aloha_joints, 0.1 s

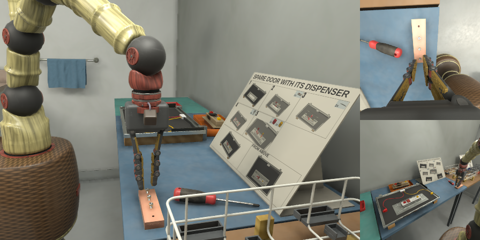R joints 47 17 25 79 0 58 -142, 458 -459 12, 0 0 -100, -100 -8 0, 18. Torso joints 80. Camera 431 -1037 301, 17 95 -25, 99 -17 2
[0.822, 0.305, 0.428, 1.384, 0.001, 1.019, -2.475, 0.14, 0.080]

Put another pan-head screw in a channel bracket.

[0.823, 0.309, 0.436, 1.389, 0.002, 1.000, -2.476, 0.14, 0.080]
